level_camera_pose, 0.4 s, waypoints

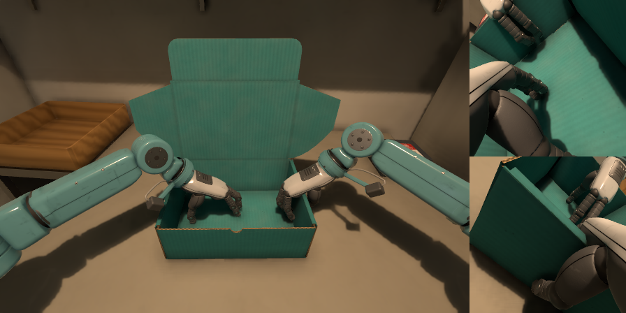R 146 420 355, 1 100 0, -100 1 2, 4, tips 15 36 123, 24 54 124, 4 56 124. L -51 435 360, 1 100 1, -97 1 -23, 95, tips 17 4 123, 22 -106 124, 5 -106 125. Base. Head 0 36. Camera 451, 0 58 81, 100 0 0
R536605339501600500400501502004t500500500i500500500m500500500 L487609340501600501403501477095t500500500i500500500m500500500 B500500500 E500500

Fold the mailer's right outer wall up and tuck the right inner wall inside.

R537601339500600500400500502000t504527488i495480490m501489495 L486614339500600499403499478096t502503500i500501500m500496500 E500501
